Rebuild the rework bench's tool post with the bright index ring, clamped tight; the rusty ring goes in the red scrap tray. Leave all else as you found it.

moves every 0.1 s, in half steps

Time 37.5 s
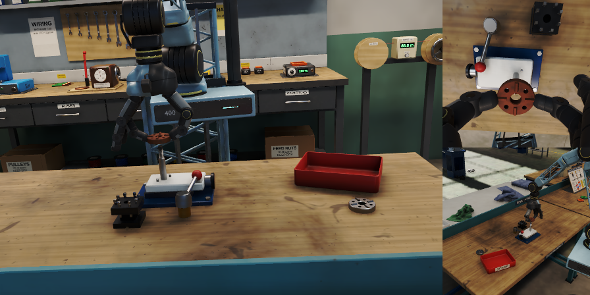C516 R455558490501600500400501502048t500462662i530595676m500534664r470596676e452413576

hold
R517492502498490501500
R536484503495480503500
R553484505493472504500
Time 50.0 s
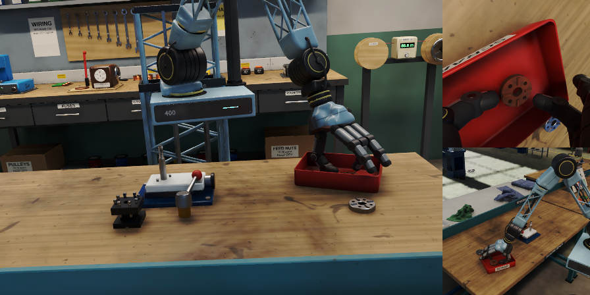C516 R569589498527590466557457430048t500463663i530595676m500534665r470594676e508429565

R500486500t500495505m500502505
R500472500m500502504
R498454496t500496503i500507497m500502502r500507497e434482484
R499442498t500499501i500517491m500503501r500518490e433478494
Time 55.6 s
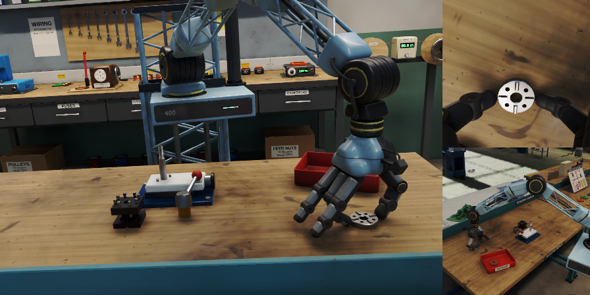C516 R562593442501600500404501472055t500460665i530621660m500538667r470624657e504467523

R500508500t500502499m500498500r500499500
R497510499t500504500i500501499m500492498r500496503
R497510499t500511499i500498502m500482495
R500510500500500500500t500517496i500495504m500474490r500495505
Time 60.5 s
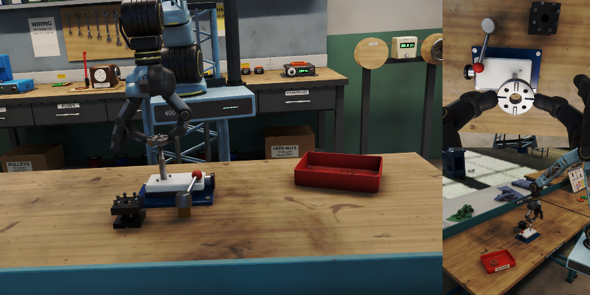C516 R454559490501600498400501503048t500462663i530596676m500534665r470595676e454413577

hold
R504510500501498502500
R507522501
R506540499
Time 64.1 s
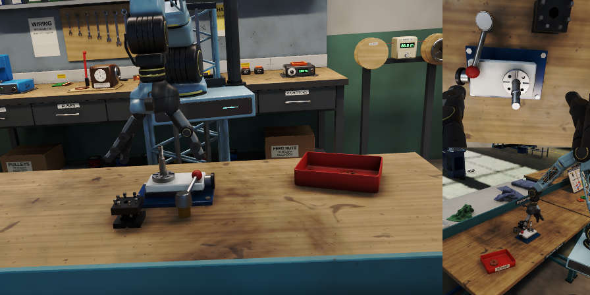C516 R455569490500600498400500502152t500408676i530619662m500590678r470621660e453415570

R483506466489500501500t500508500m500491500
R478510455485500502500t500510500m500491500
R475512450483500502500t500510500m500490500
R472510449483500502500t500509500m500490500
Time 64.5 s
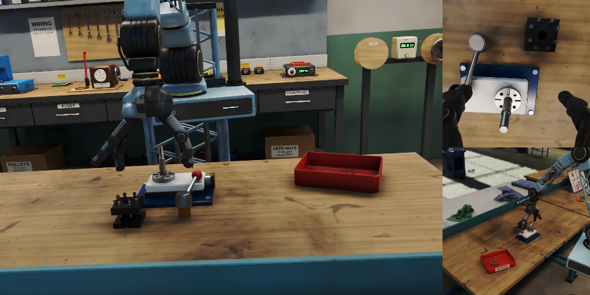C516 R451570481499599489400499502134t500419677i530624658m500577678r470621660e452417567

R474508448483500502500t500507499m500490499
R474510448481500503500t500506499m500489500
R475512450481500503500t500506499m500489500
R475510450482502501500t500507499m500489500
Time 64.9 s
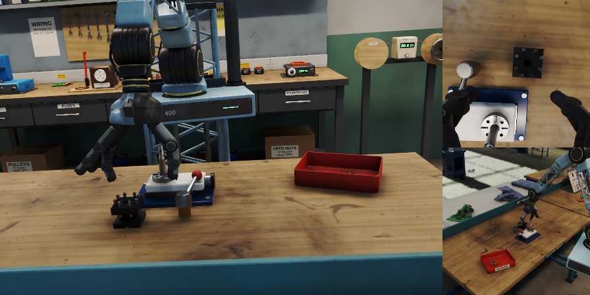C516 R445573469497597477400498502113t500427676i530624658m500564678r470621660e451419562

R475508450482502501500t500508500m500489500
R477508453483500502500t500509500m500489500
R481508462486500503500t500509500m500489500
R488506479t500509500m500490500
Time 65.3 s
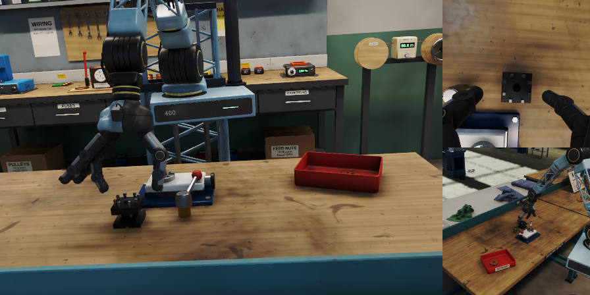C516 R440574459496594466400497503091t500436676i530624658m500550678r470621660e449422558

R494502494t500509500m500495500
Rt500510500m500496500
Rt500509500
Rt500509500
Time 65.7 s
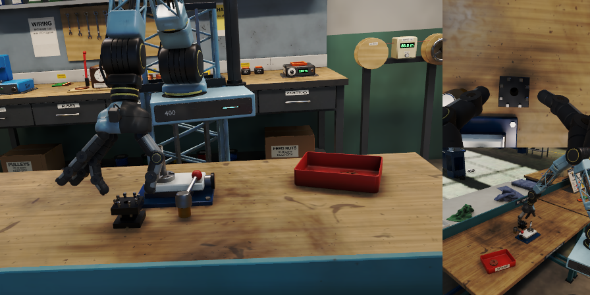C516 R440575458496594465400497503074t500447676i530624658m500544678r470621660e449422557

Rt500502500m500494500r500503497
Rt500510499i500497502m500482497r500501499
R500502500t500502500i500501499m500501500r500504496
R500506500t500503500r500503497
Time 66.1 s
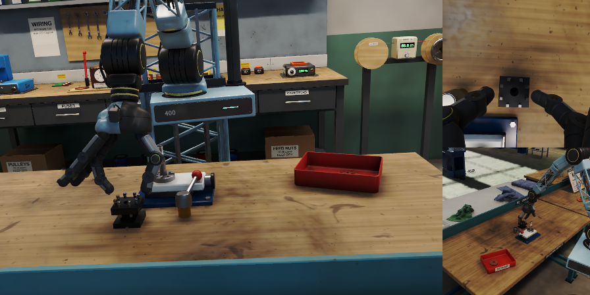C516 R440575458496594465400497503056t500454676i530620661m500534677r470620661e449422557

R502510499
R503512501
R501514502m500501500r500503497
R501518502r500503497
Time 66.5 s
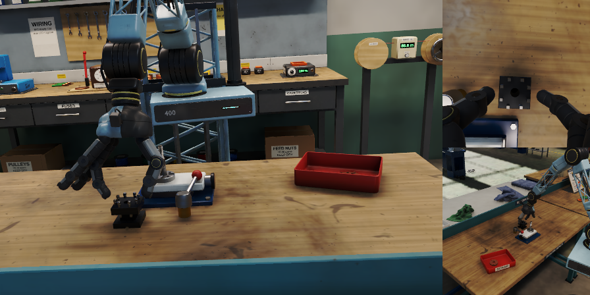C516 R440577458496594465400497503066t500454676i530623658m500543678r470618663e449424555

R502522499r500503497
R502524499r500503497
R501524502
R501522502r500505496
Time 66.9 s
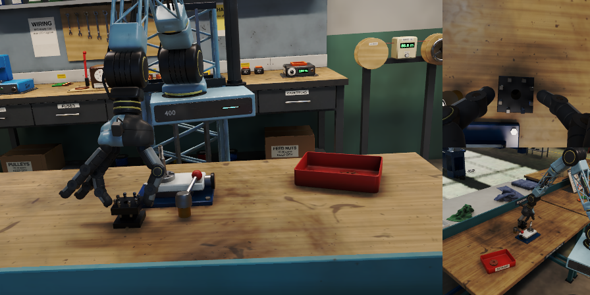C516 R440582458496594465400497503066t500454676i530623658m500543678r470615665e449426552

R500520500r500506495
R498520501
R498518501r500505496
R500514500r500505496
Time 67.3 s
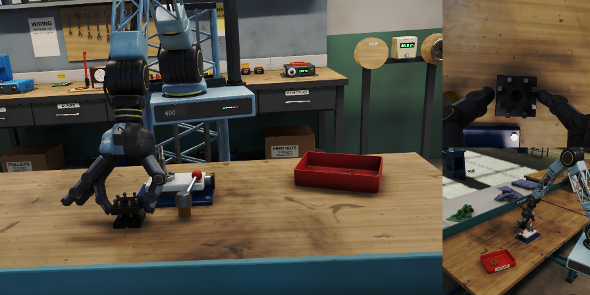C516 R440587458496594465400497503066t500454676i530623658m500543678r470619662e449428549

R500512500t500503500m500497500r500506495
R500510500t500505500m500495500
R500508500t500505500m500495500
R500504500t500505500m500495500
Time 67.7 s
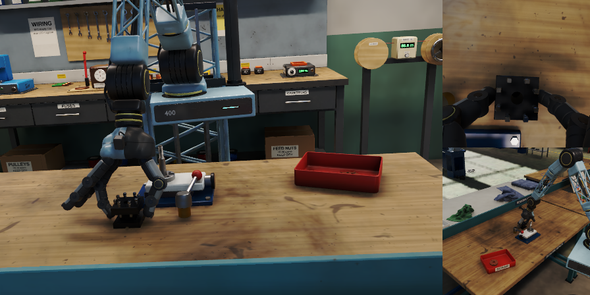C516 R440589458496594465400497503058t500457676i530623658m500539678r470625657e449429547

Rt500505500m500495500
Rt500505500m500495500
Rt500505500m500495500
Rt500505500m500495500
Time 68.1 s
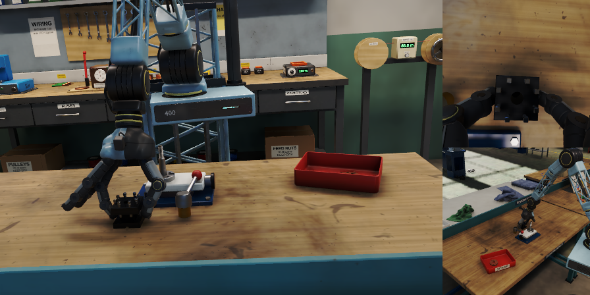C516 R440589458496594465400497503048t500462676i530623658m500534678r470625657e449429547

Rt500499500m500495500
Rt500499500m500495500
Rt500504499i500501499m500495499r500499500
Rt500517496i500498501m500479493r500497503
Rt500528491i500495504m500464485r500493506
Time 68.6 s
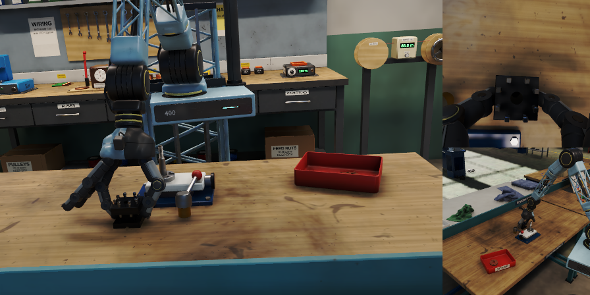C516 R440589458496594465400497503042t500464676i530622660m500530678r470624658e449429547

Rt500531489i500492506m500458481r500493506
Rt500531489i500494505m500457480r500490508
Rt500529490i500496503r500493505
R498498501i500498501r500495503
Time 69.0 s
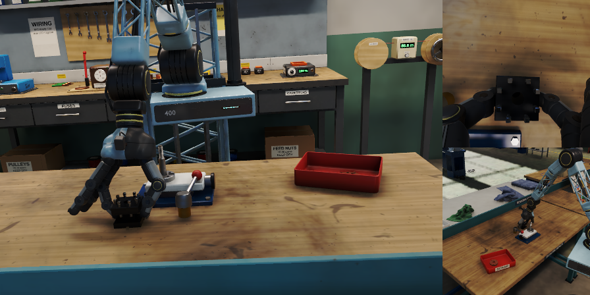C516 R440589458495594465400496503040t500466675i530611668m500530678r470611669e450429547

R500490500r500498501
R499480498i500498501r500501499
R499466498i500495503
R500458500
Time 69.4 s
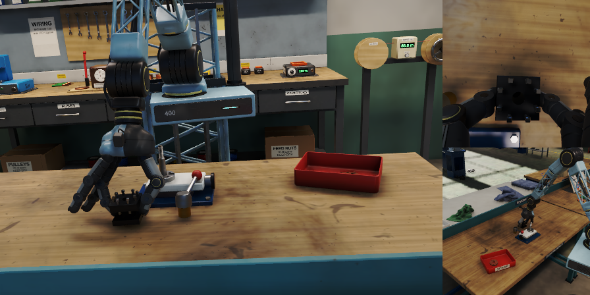C516 R440586458496594465400497503040t500467675i530607670m500530678r470603673e449428549

R501452502i500495503r500505497
R499462503
R498478501i500497501
hold
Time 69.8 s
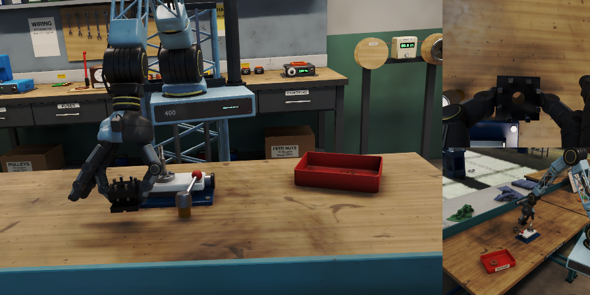C516 R440579458496594465400497503040t500467675i530602673m500530678r470607671e449424554

Ri500497501
R501494502i500495502
hold
R501494502i500495502
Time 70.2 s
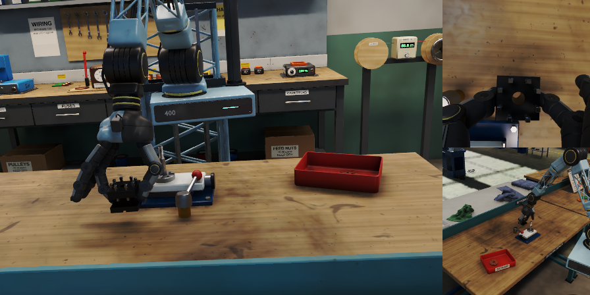C516 R440579458496594465400497503040t500467675i530597675m500530678r470608670e449424554

R506480515
R515460531498502501500e509474541
R524438551e519460567
R529424561496500502500e528454588
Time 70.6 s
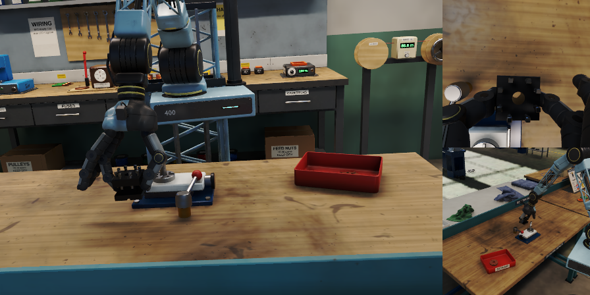C516 R443573464495593465400496504040t500467675i530594676m500530678r470608670e452419562

R534418566e530454600
R533418568498500501500e528460605
R535426572499502503500e524464606
R537438575e519470601
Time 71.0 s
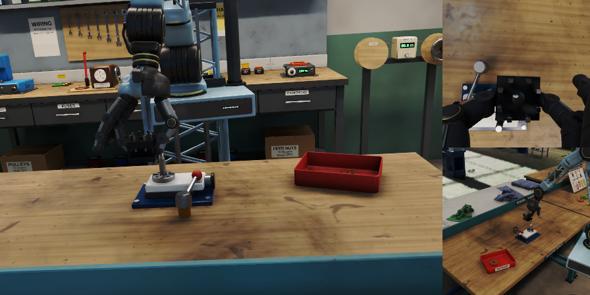C516 R450557479494593463400495505040t500467675i530594676m500530678r470608670e458410584

R535462568498500501500e515482581
R529486557498500501500e510492556
R517498534e504496528
R508496514e501500511
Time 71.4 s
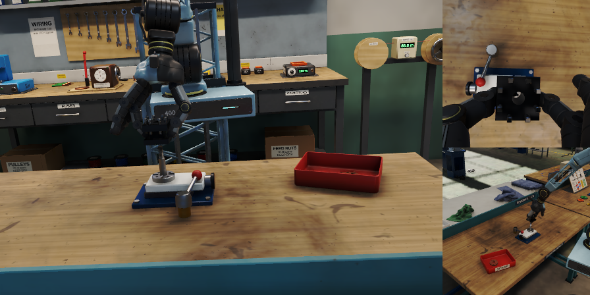C516 R456553490492592462400494505040t500467675i530594676m500530678r470608670e460407597

R501496502
hold
hold
R499498503502500499500
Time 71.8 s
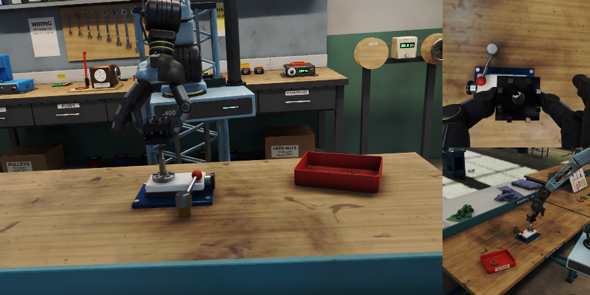C516 R456553490493592462400494505040t500467675i530594676m500530678r470608670e460407597

R499502503
R501504502502500499500
R501504502502500499500
R501504502501500497500
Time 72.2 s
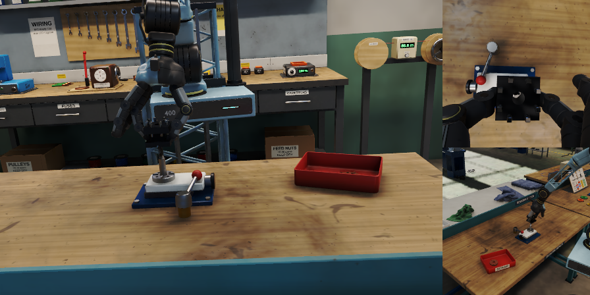C516 R456555491493593464400495505040t500467675i530594676m500530678r470608670e460407595

R499504503
R499504503
R501504502
hold
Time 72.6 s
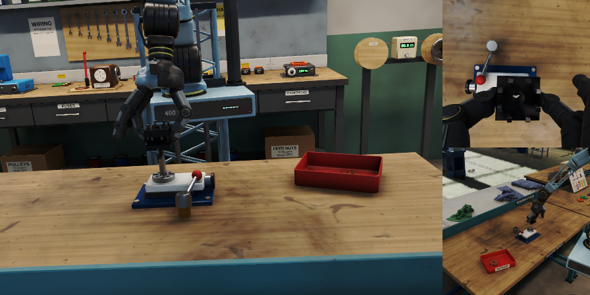C516 R456557491494593464400496505040t500467675i530594676m500530678r470608670e460407594

hold
hold
hold
R501516502
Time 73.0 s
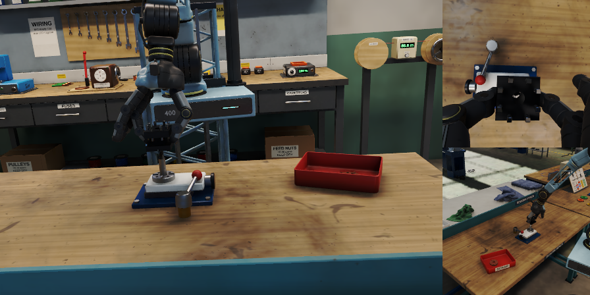C516 R456557491494593463400496505040t500467675i530594676m500530678r470608670e460407594

R501536502
R500552500
R498552501
R499546503
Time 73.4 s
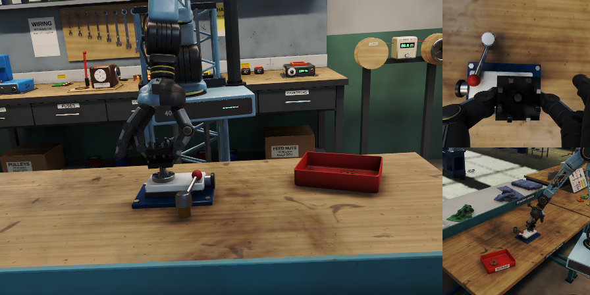C516 R456569491494593464400496505040t500467675i530594676m500531678r470608670e461410584

R499536503
R500522504t500527491m500455479
R499518503t500520494m500465486
R499510503t500507499m500487497
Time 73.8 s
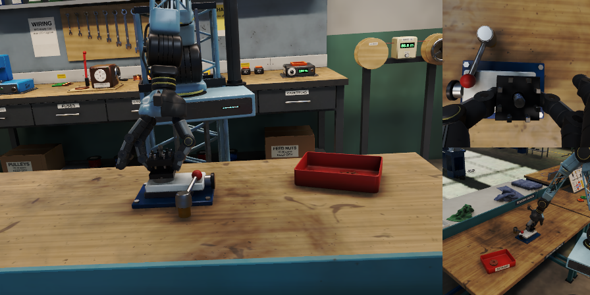C516 R456574490494593463400496505040t500467675i530594676m500530678r470608670e463412577

Rt500499500m500500501
R499504503502500499500m500501501
R499504503m500501500
Rt500500499m500502500
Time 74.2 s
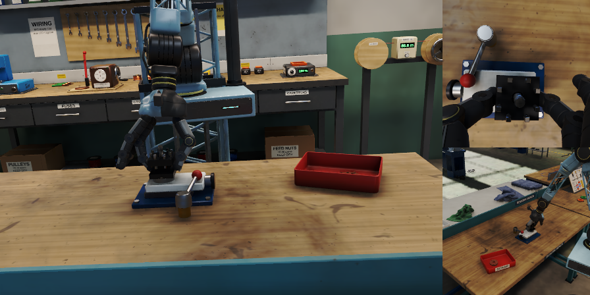C516 R456574491494593464400495505044t500464675i530594676m500531678r470608670e463412577

Rt500498499m500504500
Rt500494500i500510495m500509500r500505496
Rt500490500i500517491m500512500r500507495
Rt500490501i500517491r500513490
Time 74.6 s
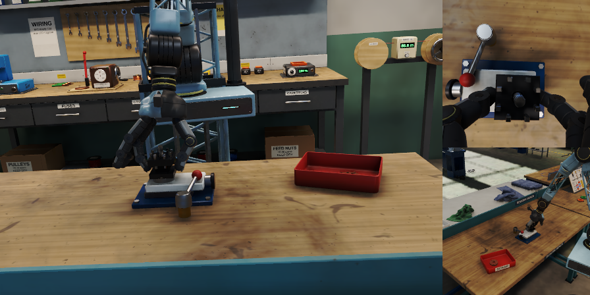C516 R456575491494593464400496505060t500458675i530606670m500541678r470611668e463413577

Rt500495501i500516489m500503500
Rt500500501i500514490m500499501r500509493
Rt500502500i500511491m500498500r500505496
Rr500504496
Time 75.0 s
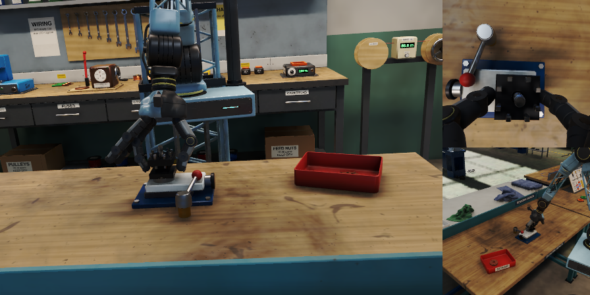C516 R456575491494593464400496505063t500456676i530622659m500542678r470622659e463413577

R500496500t500499500m500501500r500503497
R500486500r500503497
R500472500i500501499r500505496
R500454500
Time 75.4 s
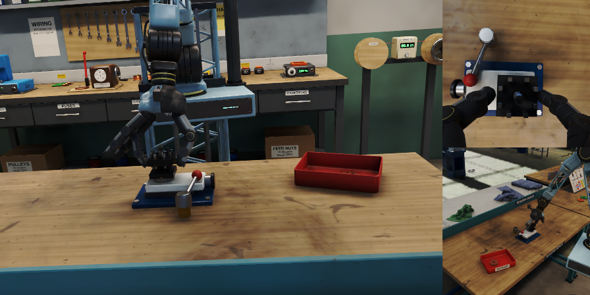C516 R456571491494593464400496505064t500455676i530624657m500543678r470623658e462411580

R500442500r500503497
R500446500
R500460500
R499480498
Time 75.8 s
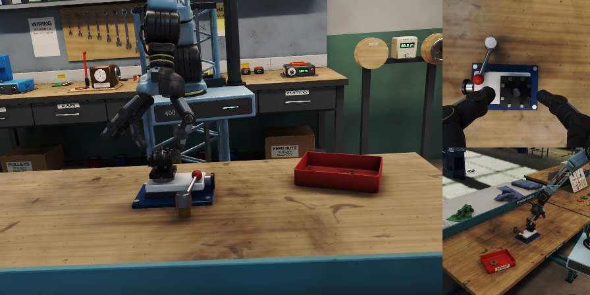C516 R456560491494593464400496505064t500455676i530625657m500543678r470625657e460408590

hold
R500500500
hold
R503498496t500502500m500498500
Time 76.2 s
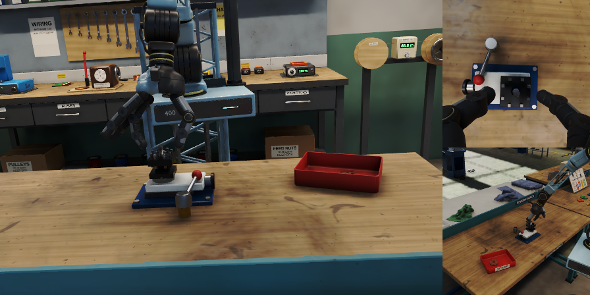C516 R456560491494593464400496505064t500455676i530625657m500543678r470625657e460408591

R513498477t500505500m500495500
R524500452498500501500m500495500
R535516431496498502500t500501500m500499500
R541534420494498501500t500506499i500498502m500491498r500497503e524528418
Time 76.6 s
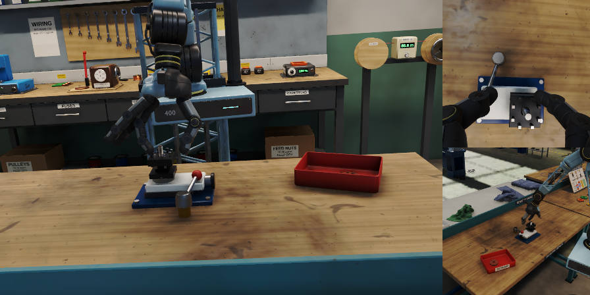C516 R462562480494593463400495504057t500458676i530625657m500539678r470625657e463410583

R541550418t500501500i500500501m500498500r500500501
R537554422496500500500t500503500m500495500r500499501
R533548436494498501500t500500501m500502501r500501499
R525536454m500502500
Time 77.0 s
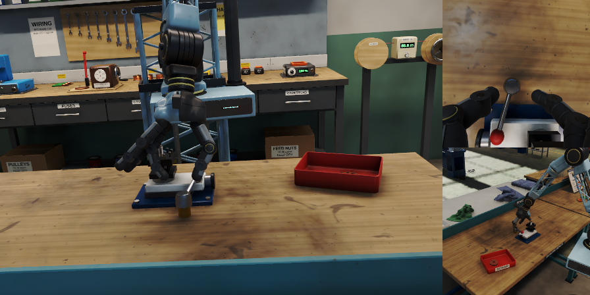C516 R469573464494591460400495504051t500461676i530623658m500535678r470623658e470418565

R512518475i500501499
hold
Ri500502498
hold
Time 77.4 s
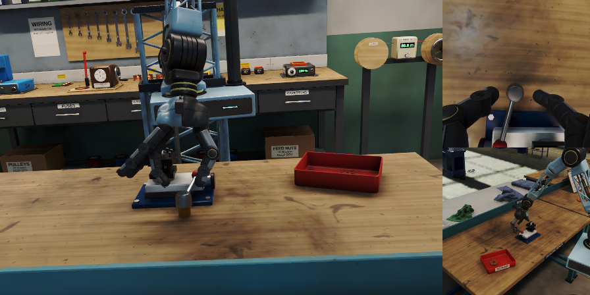C516 R470574462494591459400495504053t500461676i530623659m500537678r470623658e472420561

R500504500
R499520503498500501500
R499538503496500502500t500503499i500502498m500499500
R499546503t500506499m500495500
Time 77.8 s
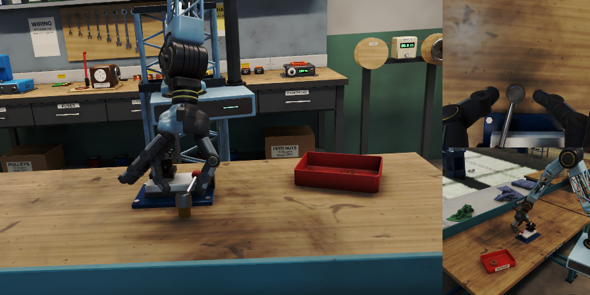C516 R470578463493591458400494504052t500461676i530622659m500537678r470623658e475422559

R498542501
R498524501t500505500m500495500
Rt500504500m500495500
R501500502t500504500m500495500
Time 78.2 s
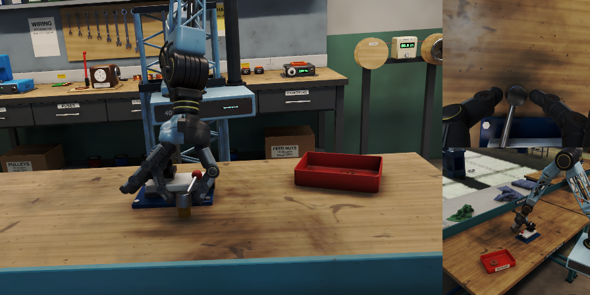C516 R470584463493590458400494504039t500467676i530622660m500530678r470623658e478425555

Rt500504500m500495500
Rt500504500m500496500
Rt500504500m500496500
Rt500499500m500499500
Rt500510497i500501499m500484495r500499500
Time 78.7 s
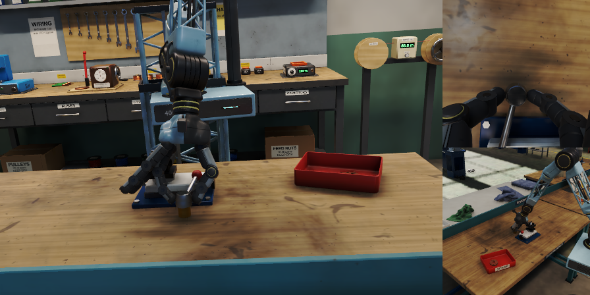C516 R470584463493590458400494504033t500470676i530622660m500527678r470623659e478425555

Rt500521492i500498502m500468486r500496503
Rt500529488i500494505m500458479r500493506
Ri500492506m500460479r500494505
Rt500529488i500491506m500459479r500495504
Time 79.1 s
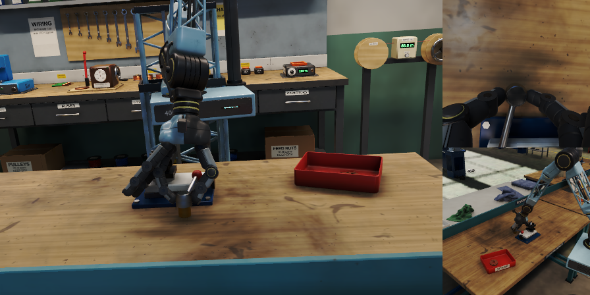C516 R470584463493590458400494504028t500472675i530614666m500524677r470614666e478425555

Ri500493505r500495503
Ri500492505r500496503
R500490500i500492505r500497502
R500482500r500495503
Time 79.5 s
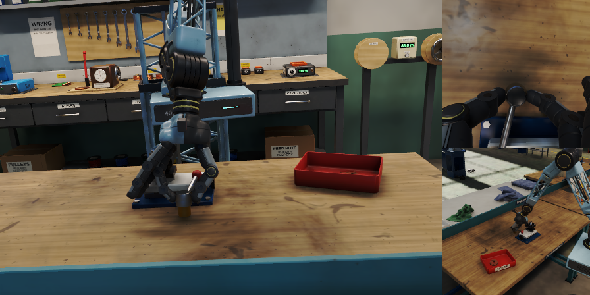C516 R470583463493590458400494504028t500473675i530605672m500524677r470609670e478425555

R498472501i500495503r500498501
R498464501i500496502r500498501
R500460500r500497502
R500464500
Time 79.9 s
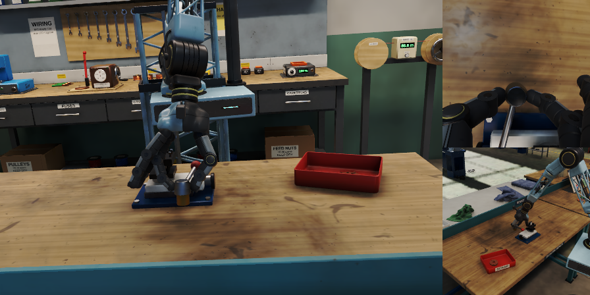C516 R470576463493590458400494504028t500473675i530600674m500524677r470605672e476422560

R500480500i500497501
R500492500
Ri500497501r500501499
Ri500497501
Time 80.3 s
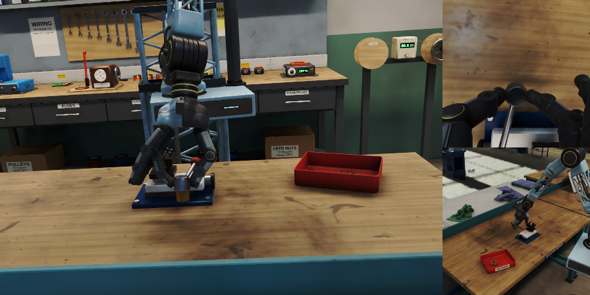C516 R470575463493590458400494504028t500473675i530597675m500524677r470603673e475420562

R497494504
R492480514502500499500r500498501
R486464528504500500500
R478444544508500498500r500496502
